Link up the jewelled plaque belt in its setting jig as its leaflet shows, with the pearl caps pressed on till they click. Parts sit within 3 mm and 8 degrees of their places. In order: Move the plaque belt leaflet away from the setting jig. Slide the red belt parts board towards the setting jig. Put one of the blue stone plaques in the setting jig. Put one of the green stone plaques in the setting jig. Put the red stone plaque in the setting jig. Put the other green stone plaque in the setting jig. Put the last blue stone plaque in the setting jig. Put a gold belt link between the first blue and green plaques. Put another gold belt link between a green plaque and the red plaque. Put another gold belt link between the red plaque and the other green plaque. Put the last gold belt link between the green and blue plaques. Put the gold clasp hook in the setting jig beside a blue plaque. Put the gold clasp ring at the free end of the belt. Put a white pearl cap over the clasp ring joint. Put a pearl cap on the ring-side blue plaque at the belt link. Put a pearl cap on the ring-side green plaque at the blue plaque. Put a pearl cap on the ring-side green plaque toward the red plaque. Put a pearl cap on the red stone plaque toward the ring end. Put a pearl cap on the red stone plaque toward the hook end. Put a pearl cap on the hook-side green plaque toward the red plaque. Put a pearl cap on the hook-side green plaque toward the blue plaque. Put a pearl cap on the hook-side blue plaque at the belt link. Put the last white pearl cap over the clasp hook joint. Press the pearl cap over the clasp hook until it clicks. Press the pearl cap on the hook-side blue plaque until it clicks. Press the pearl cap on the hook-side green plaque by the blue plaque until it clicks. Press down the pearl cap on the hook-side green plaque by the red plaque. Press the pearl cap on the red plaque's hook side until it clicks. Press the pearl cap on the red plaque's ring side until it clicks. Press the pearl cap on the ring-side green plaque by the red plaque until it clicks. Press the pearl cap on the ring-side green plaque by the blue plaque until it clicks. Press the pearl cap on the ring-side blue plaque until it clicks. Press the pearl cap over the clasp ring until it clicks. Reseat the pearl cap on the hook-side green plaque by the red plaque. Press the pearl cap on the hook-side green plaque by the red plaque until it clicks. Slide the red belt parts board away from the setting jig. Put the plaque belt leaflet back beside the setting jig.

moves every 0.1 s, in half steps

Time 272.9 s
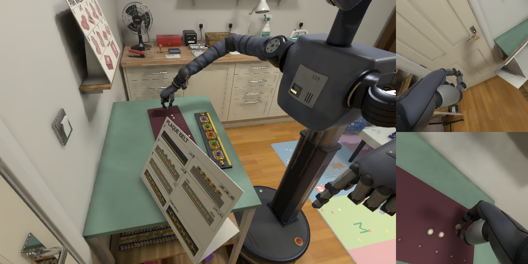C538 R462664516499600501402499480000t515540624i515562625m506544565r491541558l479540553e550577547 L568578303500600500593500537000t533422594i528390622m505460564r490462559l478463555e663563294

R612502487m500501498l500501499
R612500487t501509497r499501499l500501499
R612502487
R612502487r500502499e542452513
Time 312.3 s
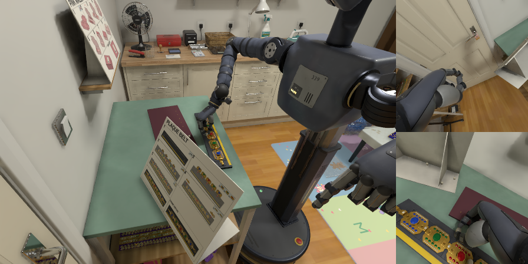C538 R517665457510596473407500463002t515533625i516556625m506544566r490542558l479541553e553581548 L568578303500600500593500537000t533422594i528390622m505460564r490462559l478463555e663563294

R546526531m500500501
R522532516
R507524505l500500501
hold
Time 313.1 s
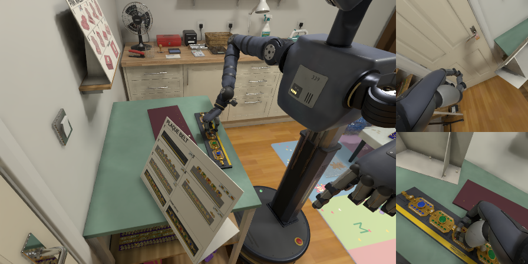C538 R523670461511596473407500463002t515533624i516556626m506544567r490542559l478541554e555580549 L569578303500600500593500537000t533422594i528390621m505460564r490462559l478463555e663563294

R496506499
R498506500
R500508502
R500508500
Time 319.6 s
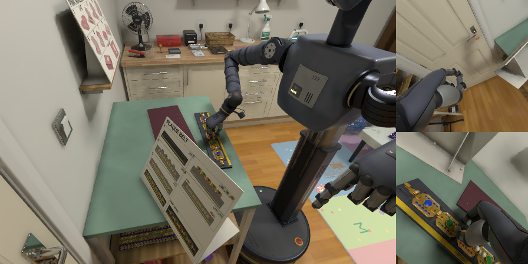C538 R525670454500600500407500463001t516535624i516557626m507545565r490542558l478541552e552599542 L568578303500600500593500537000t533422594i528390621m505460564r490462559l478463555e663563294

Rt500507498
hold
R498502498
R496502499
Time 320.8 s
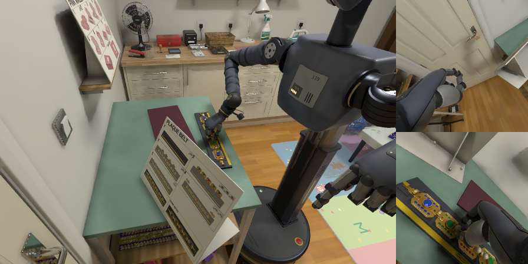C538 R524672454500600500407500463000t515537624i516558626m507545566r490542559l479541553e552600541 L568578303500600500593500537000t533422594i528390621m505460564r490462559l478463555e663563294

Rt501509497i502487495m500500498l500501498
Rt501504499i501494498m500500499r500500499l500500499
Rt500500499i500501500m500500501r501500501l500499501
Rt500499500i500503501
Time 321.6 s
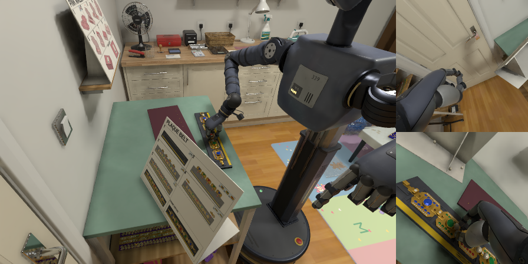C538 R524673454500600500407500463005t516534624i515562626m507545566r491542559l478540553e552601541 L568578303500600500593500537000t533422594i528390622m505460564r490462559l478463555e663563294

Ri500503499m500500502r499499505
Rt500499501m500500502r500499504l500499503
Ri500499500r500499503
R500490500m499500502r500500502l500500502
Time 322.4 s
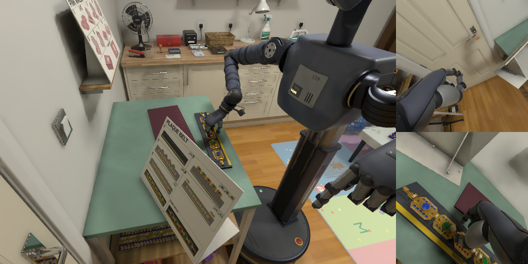C538 R524666454500600500407500463012t516528625i515566625m506544571r490540566l479539559e551597542 L568578303500600500593500537000t533422594i528390622m505460564r490462559l478463555e663563294

Rm500500502e492490500
Rm500500502
hold
hold
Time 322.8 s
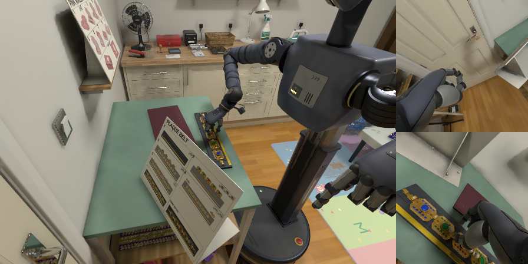C538 R524664454500600500407500463012t516528625i515566625m506544573r490540566l479539559e550596542 L568578303500600500593500537000t533422594i528390621m505460564r490462559l478463555e663563294

Rt499499500i500502501m500500502
Rt499491501i500512502m499500511
Rt499476502i501522502m498514535
Rt500467500i504532499m498536547
Rt501469497i507527497m499557538
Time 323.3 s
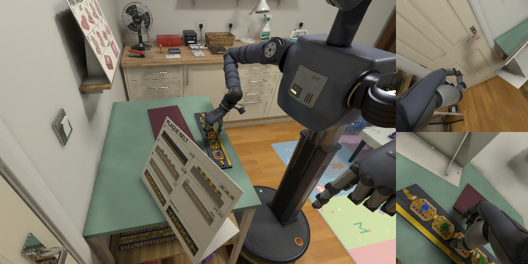C538 R524664454500600500407500463050t515506627i517588628m504556608r490540566l479539559e550596542 L568578303500600500593500537000t533422594i528390621m505460564r490462559l478463555e663563294

Ri506518496m502544517
Ri505507498m502526502
Rt500497499m502512499
hold
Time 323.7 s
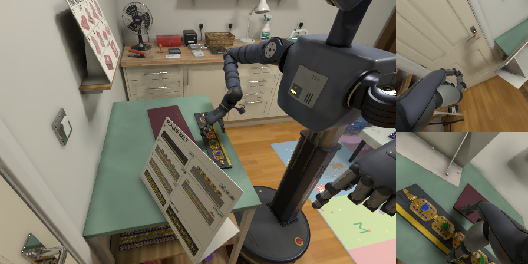C538 R524664454500600500407500463096t515489623i523604625m506601625r490540566l479539559e550596542 L568578303500600500593500537000t533422594i528390622m505460564r490462559l478463555e663563294

Rt501502500
Rt502510502
Rt501512503
Rt500513502
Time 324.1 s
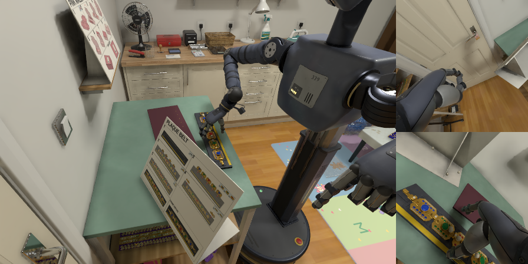C538 R524664454500600500407500463094t517496625i524605625m506606625r490540566l479539559e550596542 L568578303500600500593500537000t533422594i528390622m505460564r490462559l478463555e663563294

Rt500513501
Rt501513501
Rt502513500
Rt502513499
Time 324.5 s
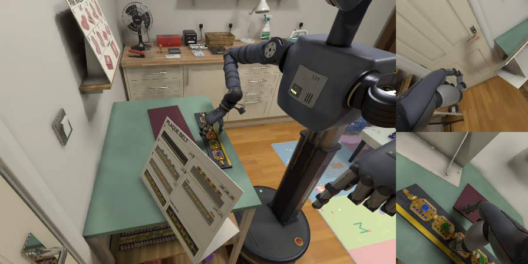C538 R524664454500600500407500463079t518512626i524605625m506606625r490540566l479539559e550596542 L568578303500600500593500537000t533422594i528390621m505460564r490462559l478463555e663563294

Rt502513499
Rt501513498
Rt501513498
Rt501513497
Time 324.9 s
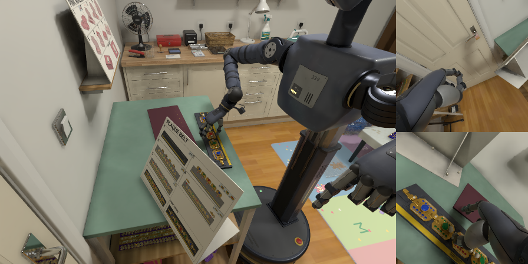C538 R524664454500600500407500463063t520528624i524605625m506606625r490540566l479539559e550596542 L568578303500600500593500537000t533422594i528390622m505460564r490462559l478463555e663563294

Rt502512496
R493500495498498502500t502512496
R473500481497494507500t502512495
R449500466494486512500t502511495
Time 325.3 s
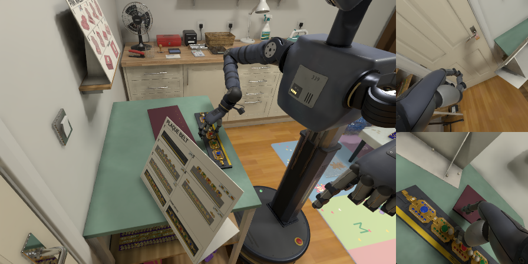C538 R521664452498600499408497461048t522542620i524605625m506606625r490540566l479539559e550597542 L569578303500600500593500537000t533422594i528390621m505460564r490462559l478463555e663563294

R428500453493480514500t502511494
R416502445491476516500t502511494
R414504443490476519500t501510493
R416508445489480517500t501510493
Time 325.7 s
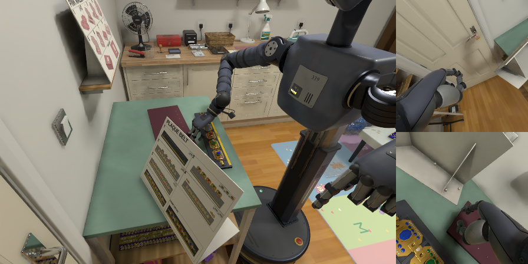C538 R507665443489599493415487449036t524554613i524605625m506606625r490540566l479539559e545603536 L568578303500600500593500537000t533422594i528390621m505460564r490462559l478463555e663563294

R423512448t501510492e468530456
R430516452t502509492
R444514459t501508493
R461512472t501506494
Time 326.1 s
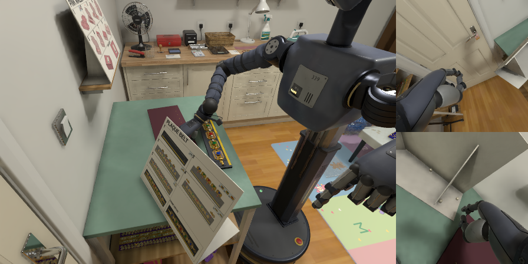C538 R490668432484598489420480444024t525566604i524605625m506606625r490540566l479539559e539609526 L568578303500600500593500537000t533422594i528390621m505460564r490462559l478463555e663563294

R481504488t501505496
Rt501504497
Rt501504498
Rt500504498
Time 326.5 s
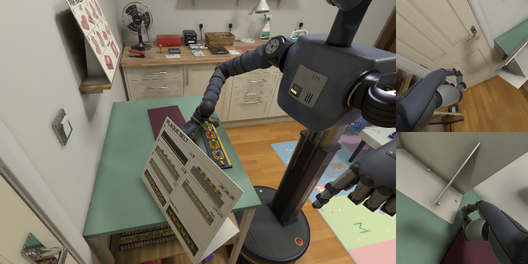C538 R487668429484598489420480444018t526572599i524605625m506606625r490540566l479539559e538610525 L568578303500600500593500537000t533422594i528390622m505460564r490462559l478463555e663563294

R494504491t500504498
R481512471500498500500t500504497
R469520452t501504496
R459524437t501504496
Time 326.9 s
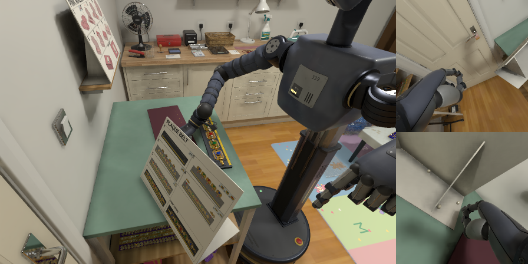C538 R483671424484598488420480443013t527577596i524605625m506606625r490540566l479539559e535614519 L569578303500600500593500537000t533422594i528390622m505460564r490462559l478463555e663563294

R458524440t501504496
R459520452t501504497
R464514467t501504497
R471510480
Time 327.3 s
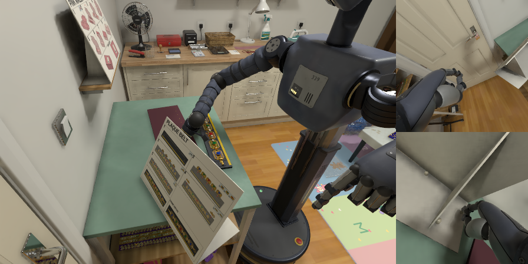C538 R475675414484598489420481443011t528580594i524606624m506606625r490540566l479539559e531618507 L568578302500600500593500537000t533422594i528390622m505460564r490462559l478463555e663563294

R476508485e489500478
R481512488e491500479
R485516489e494504483
R492518493
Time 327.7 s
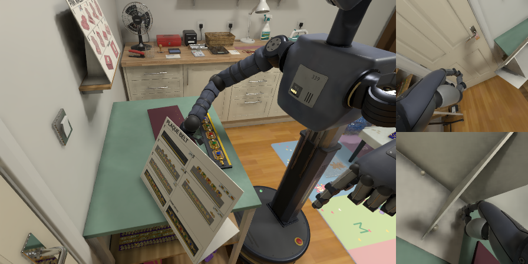C538 R470678410484598489420480443010t528581594i524606624m506606625r490540566l479539559e529619502 L568578303500600500593500537000t533422594i528390621m505460564r490462559l478463555e663563294

R498516500
R505508505
R512502508
R517498511
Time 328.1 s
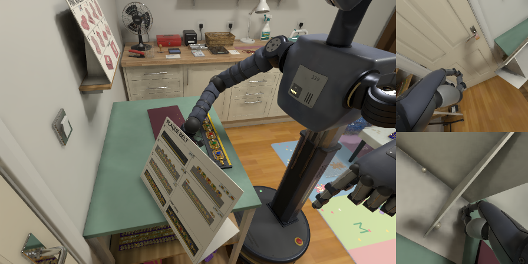C538 R471680411484598488420480443010t528581594i524606624m506606625r490540566l479539559e530620503 L568578303500600500593500537000t533422594i528390621m505460564r490462559l478463555e663563294

R521500514
R527502519
R532502524
R534500525
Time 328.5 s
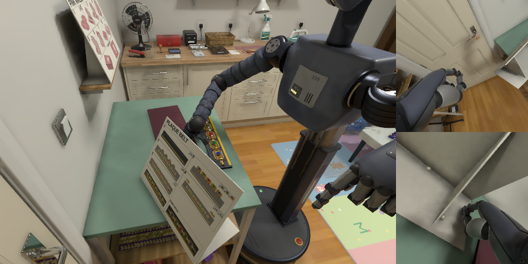C538 R477680414484598488420480443010t528581594i524606624m506606625r490540566l479539559e533620507 L568578303500600500593500537000t533422594i528390621m505460564r490462559l478463555e663563294

R534498523
R533500521
R529500518
R522502516
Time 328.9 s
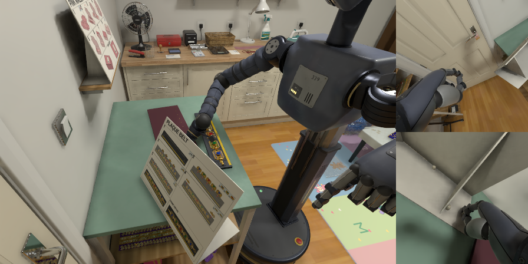C538 R483680419484598488420480443010t528581594i524606624m506606625r490540566l479539559e537620513 L568578303500600500593500537000t533422594i528390621m505460564r490462559l478463555e663563294

R515498511
R508494507
R502484502
R502472502502500500500e489482505
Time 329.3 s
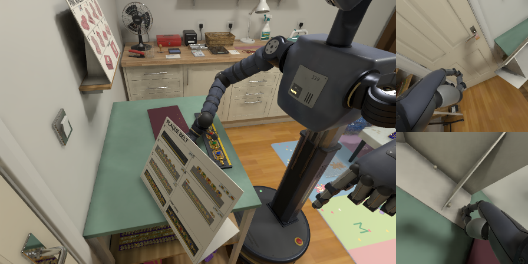C538 R486679421484598488420480443010t528581594i524606624m506606625r490540566l479539559e538619515 L568578303500600500593500537000t533422594i528390622m505460564r490462559l478463555e663563294

R507458505505500495500
R514450509511500485500
R520448514514500479500
R521454514514500479500
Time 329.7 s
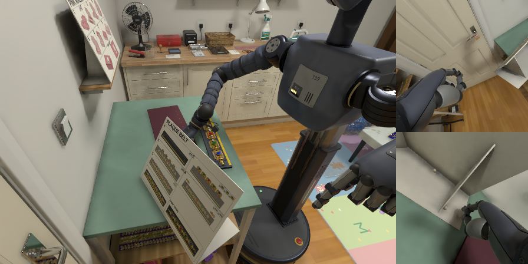C538 R488669423492600495419491443010t528581593i524606624m506606625r490540566l479539559e533612517 L568578303500600500593500537000t533422594i528390621m505460564r490462559l478463555e663562294

R517466511511500483500
R509482504
hold
R500500502502500500500
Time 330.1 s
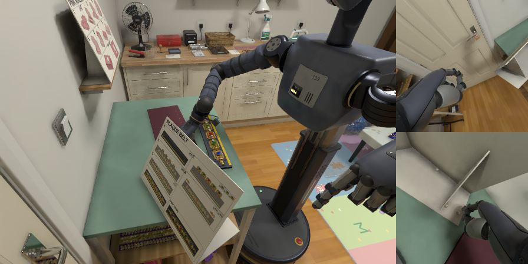C538 R491664424500600500418499442010t528581593i524606624m506606625r490540566l479539559e531610517 L568578303500600500593500537000t533422594i528390622m505460564r490462559l478463555e663562294

hold
hold
Rt500501498i499500500
Rt498491510i497500500m499487500
Rt495466527m498461491
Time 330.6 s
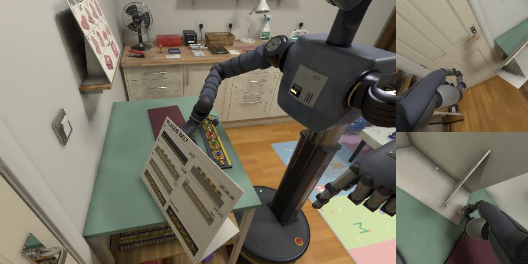C538 R491664424500600500418500442010t527577598i522606624m506598625r490540566l479539559e531609517 L568578303500600500593500537000t533422594i528390621m505460564r490462559l478463555e663562294

Rt490429533i493499500m499444468
Rt490421520i494499500m501454454
Rm502477460
Rt496468495i498500500m501494479
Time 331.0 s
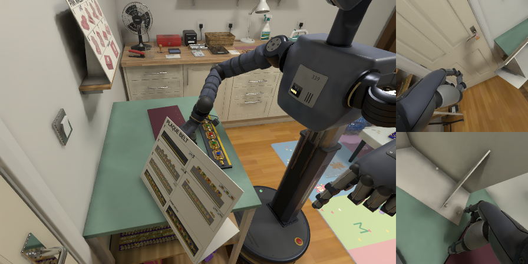C538 R491664424500600500418500442062t516497626i516606624m506544578r490540566l479539559e531610517 L568578303500600500593500537000t533422594i528390621m505460564r490462559l478463555e663562294

hold
Rt499493498
Rt500509501i500494502
Rt500516501i500489501
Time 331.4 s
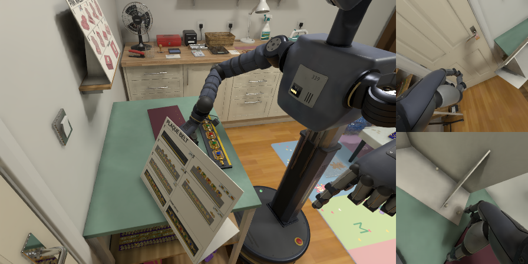C538 R491664424500600500418500442064t515494624i515602625m506544575r490540566l479539559e531610517 L568578303500600500593500537000t533422594i528390622m505460564r490462559l478463555e663562294

Rt500515501i500488501
Rt500511500i500489500
Rt500512500i500488500
Rt500513500i500488500
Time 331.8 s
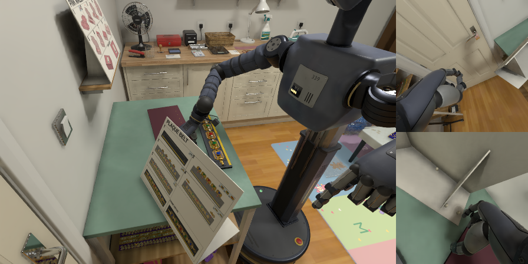C538 R491664424500600500418500442043t515508625i515588626m506544575r490540566l479539559e531610517 L568578303500600500593500537000t533422594i528390622m505460564r490462559l478463555e663562294

Rt500512500i500489500
Rt500510500i500488500
Rt500508500i500488500
Rt500509500i500488500
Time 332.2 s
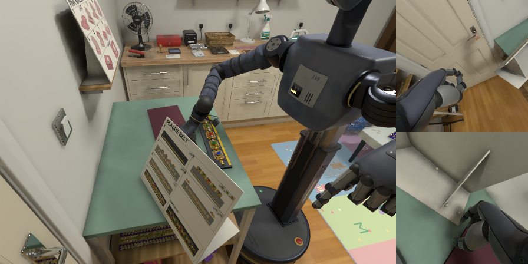C538 R491664424500600500418500442019t515523625i515571626m506544575r490540566l479539559e531610517 L568578303500600500593500537000t533422594i528390621m505460564r490462559l478463555e663562294

Rt500502499i500496499m500500499
Ri500498500
Rt500501500i500498500
Rt500506499i500494499m500500499r500500499l500501499
